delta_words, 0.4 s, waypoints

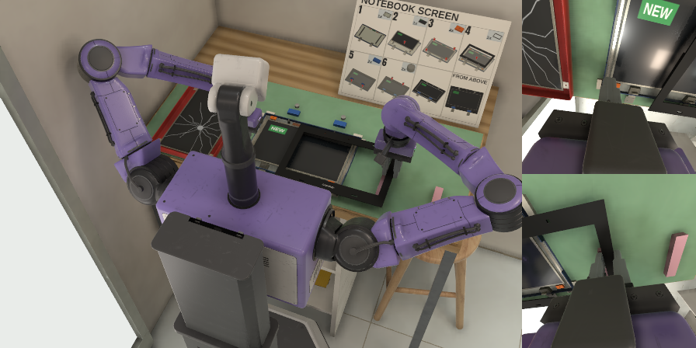R 274 1178 940, 1 100 -1, 92 -1 -40, 18. L -110 1165 1048, 0 100 0, 92 0 -39, 0. Base. Camera 1228, -5 78 62, 100 6 0

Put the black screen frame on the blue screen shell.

R left 82 down 1 away 58 tipaway 1 tipleft 1 close 18 L right 0 tipaway 0 open 1 B500500500
